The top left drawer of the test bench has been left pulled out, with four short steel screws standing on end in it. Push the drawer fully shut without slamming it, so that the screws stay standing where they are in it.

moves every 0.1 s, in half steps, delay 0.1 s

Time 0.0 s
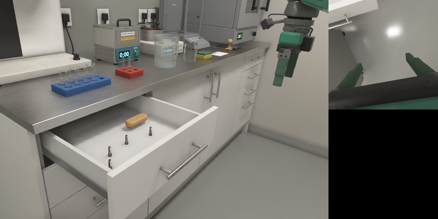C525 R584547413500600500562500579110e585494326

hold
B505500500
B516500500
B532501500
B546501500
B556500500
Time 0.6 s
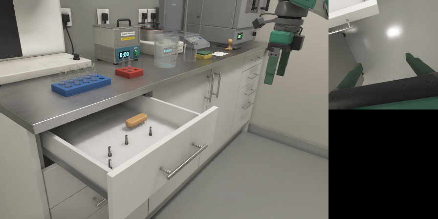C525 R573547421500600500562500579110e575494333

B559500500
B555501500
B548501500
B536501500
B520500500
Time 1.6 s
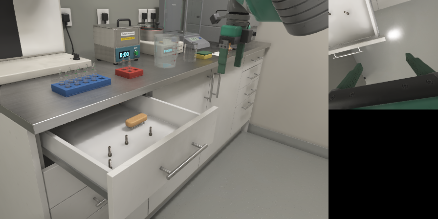C525 R553547437500600500562500579110e553494350

hold
R497500495500506506460
R493502489498512512460
R485504477496520520460
R480506468495526527471
R476508457496530530500
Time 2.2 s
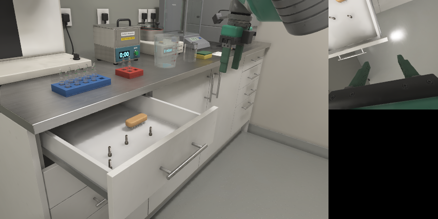C525 R551548434491600499568507573070e552493347

R475508453497532531500
R473508451496532530500e481486451
R473506451496532530500e479482451
R473506451496530530500e479480451
R474506450496530530500e481480451
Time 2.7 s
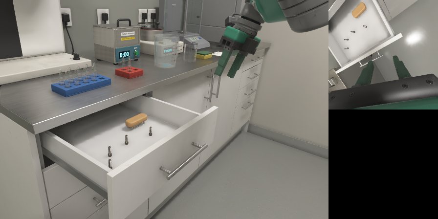C525 R545549423466594502581528552049e547491336

R476506451496530530500e481476451
R475506453496532530500
R475506453496532530500
R475506453496530530500
R475506453496530530500
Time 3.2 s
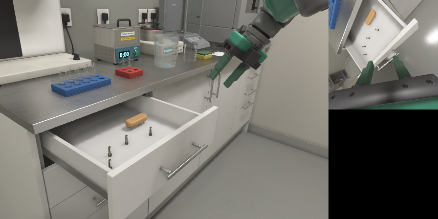C525 R538551411445583511581550530049e543484324

R476506454497530531500
R476504454497532531500
R478504455496530530500e484458466
R478504455496530530500
R478504455496530530500
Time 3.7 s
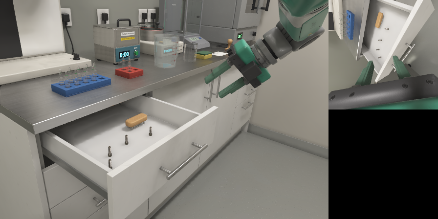C525 R533552400430567525570571508049e540475314

R479504454496530530500
R479504456496530530500e502480457
R482504462496532530500e511494449
R485504464496532530500e534520422
R488500474497530531500e563546394
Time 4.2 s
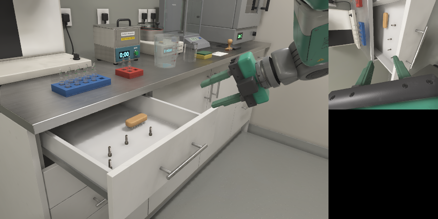C525 R527553390424548544547587488049e541472303

R491498479497530531500e586560384
R495498488497526526500e584554406
R496498492497520519500e564536436
R497498497499510510500e537520466
hold
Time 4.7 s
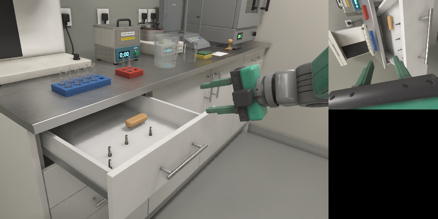C525 R526553387426535557528594479049e557483283

R499500502502502501500
hold
R500500500
hold
R500502500
R500510500e500512500
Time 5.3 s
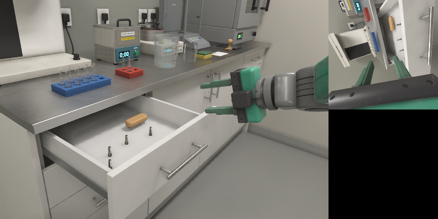C525 R526553386426534558527594479049e557483283

R500524500e500524500
R500536500e500538500
R500546500e502546501
R500558500e502554504
R500558500e502554504
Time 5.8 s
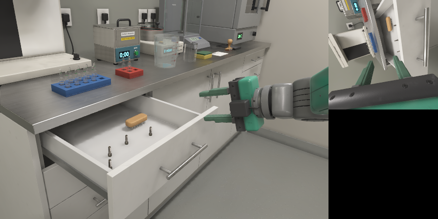C525 R526562386426534558527594479049e558492283

R500552500e502552501
R500546500e500548500
R500548500e500548500
R500548500e499548502
R500548500e500548500
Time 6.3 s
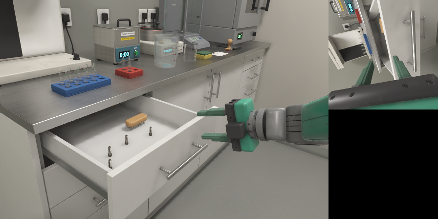C525 R526573386426534558527594479049e558504283

R500548500e500548500
R500546500e500548500
R500550500e500550500
R500548500e500550500
R500548500e500550500
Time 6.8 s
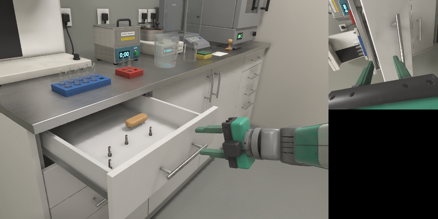C525 R526585386426534558527594479049e558515283

R500548500e500550500
R500548500e500548500
R500544500e500546500
R500534500e497540497
R500520500
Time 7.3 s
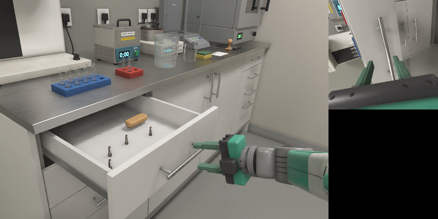C525 R526596387426534558527594479049e558527283

hold
hold
hold
hold
hold
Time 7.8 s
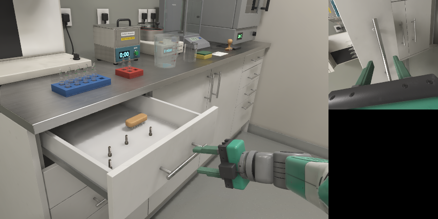C525 R526598387426534558527594479049e557528283

R489506507
R479512516
R468516523
R467518524
R471516520
R480512515
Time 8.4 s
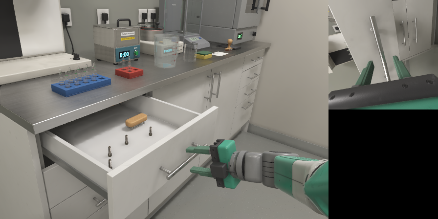C525 R520601391426534558527594479049e556530288

R491506508
hold
hold
R500500500500498500460
R500500500500498500460
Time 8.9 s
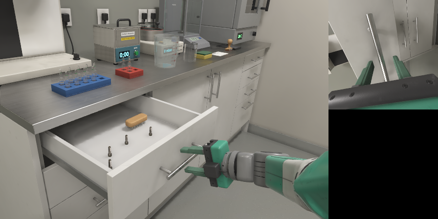C525 R518602392426534558527594479048e555531289

R500500500500500500463
hold
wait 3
R496500502
R492500506
R481500513
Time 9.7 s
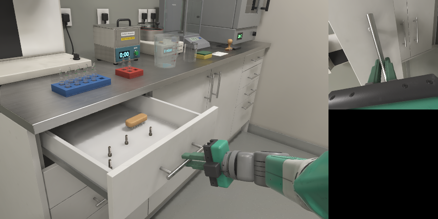C525 R518602392425534557527594479012e555531289

R472500521
R462500530
R455500535
R445500540
R440500546
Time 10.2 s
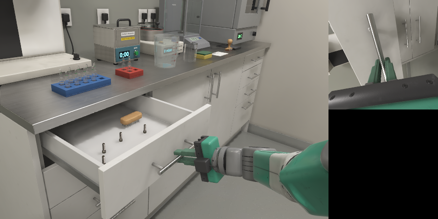C525 R511602398426534557527594479012e552531295

R435500550
R434500551e474498556
R434500551
R434500551
R434502551
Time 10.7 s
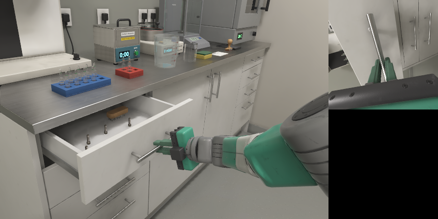C525 R493602411426534558527594479012e547531308

R435502550
R435502550
R438502550e486494569
R438502550
R438502550
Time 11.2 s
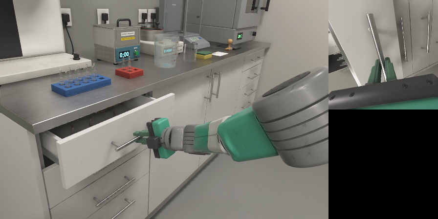C525 R478602423426534558527594479012e544530324

R440502546
R450502541
R459502533
R467502527
R475502521
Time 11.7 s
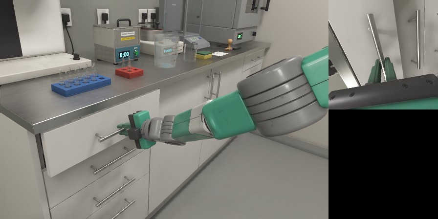C525 R465602433426534558527594479012e545531339

R482502516
R487502513
R487502513
R487502513
R487502513
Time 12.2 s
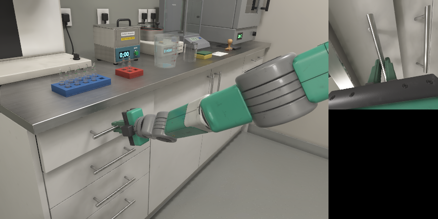C525 R460602437426534558527594479012e546532346

R488502511
R491502511
R494502508
hold
hold
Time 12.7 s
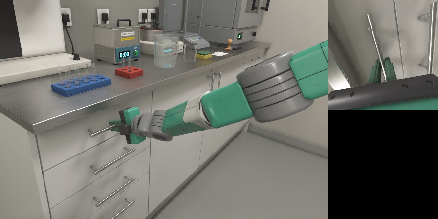C525 R459602438426534558527594480012e547532350

hold
R494502508498500499530
hold
hold
hold
R505498494500500500508
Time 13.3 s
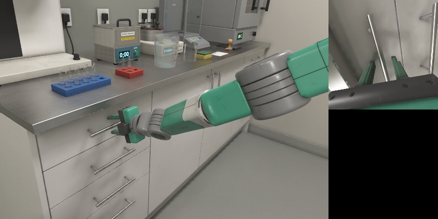C525 R458602439426534558527594479042e548532351

R513494490
R531486476
R550476459e469478403
R568468447e469472388
R576466441e479472385
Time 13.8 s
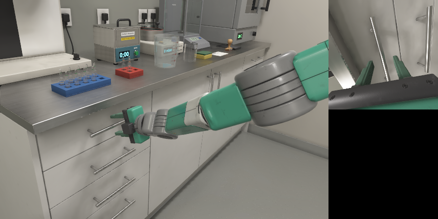C525 R466598432426534557527594479050e542528335

R579466441e488478396
R577466442e495478407
R565470450
R547480466
R525488482
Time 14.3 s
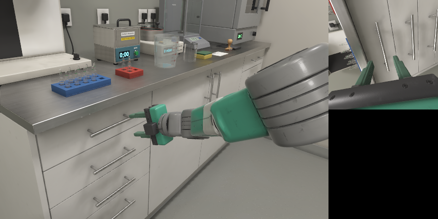C525 R482591420426535557527594479050e541524315

R511494493
hold
hold
hold
hold
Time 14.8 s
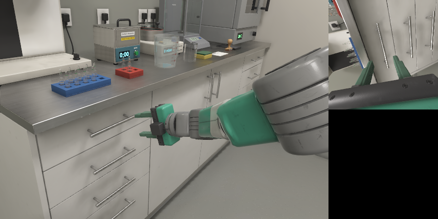C525 R484590419426534558527594479050e541523313

hold
hold
hold
hold
hold
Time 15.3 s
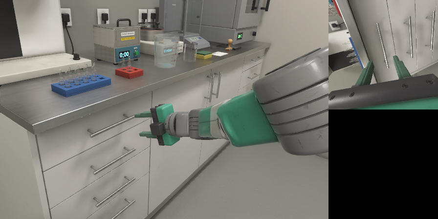C525 R484590419426534558527594479050e541523313

done
